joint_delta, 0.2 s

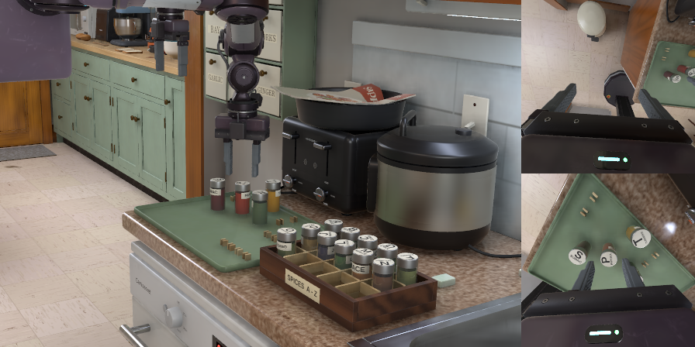R joints 87 20 -109 81 -69 0 109, 510 -87 105, 0 0 -100, 67 -74 0, 48. L joints 124 41 -127 98 -74 23 142, 510 243 291, 0 0 -100, 0 -100 0, 110. Torso joints 931. Base. Camera -370 -1468 527, 54 80 -25, 83 -55 1

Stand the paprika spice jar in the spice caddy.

R497498499496504497499500 L501500500501500500500500 B500500500
